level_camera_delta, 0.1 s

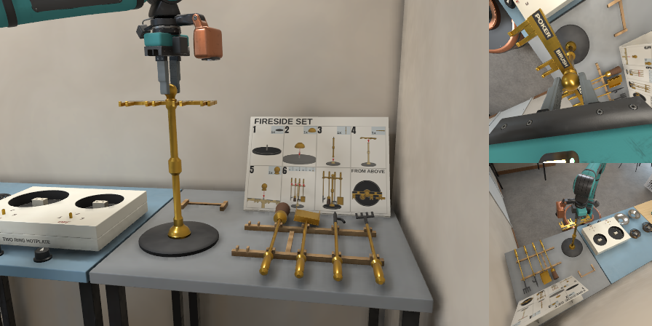R -173 49 977, 0 100 0, 43 0 90, 31. Base. Camera 425, 0 23 97, 100 2 0

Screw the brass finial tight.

R501499500500509500469 B500500500
